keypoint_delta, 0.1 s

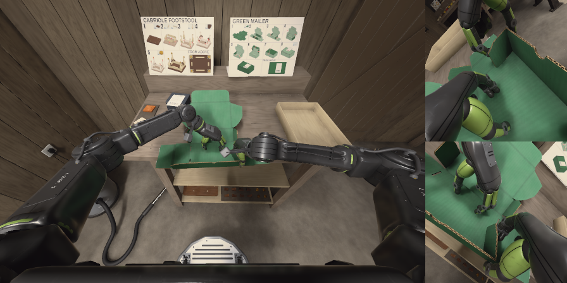R 111 497 342, -1 100 1, -12 -1 99, 49, tips 15 15 124, 24 80 125, 6 78 125, -10 40 65, -21 38 59. L 0 532 424, 0 100 2, -100 0 1, 56, tips 16 -12 125, 23 -84 125, 6 -82 125, -10 -40 66, -22 -39 59. Base. Head 0 49. Camera 1409, 0 75 66, 100 0 0

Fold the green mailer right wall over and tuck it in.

R517496496503500494496500505t500496500i500504500m500505500r500500501l500500500 L497511499506501499497501499t499500500i500503500m500500500r500500500l500500500 B500500500 E500499
